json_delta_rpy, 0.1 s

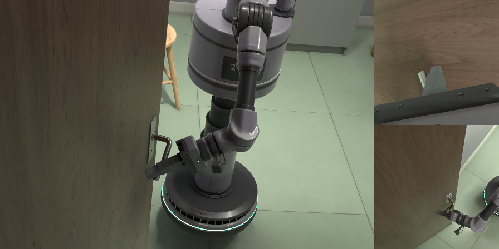R 671 -319 981, 17 -89 -43, 25 -38 89, 0. Camera 1742 -392 2043, -76 11 -64, 6 99 10

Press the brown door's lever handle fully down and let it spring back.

{"arm": {"position": {"x": 2.7, "y": -0.9, "z": 12.3}}}
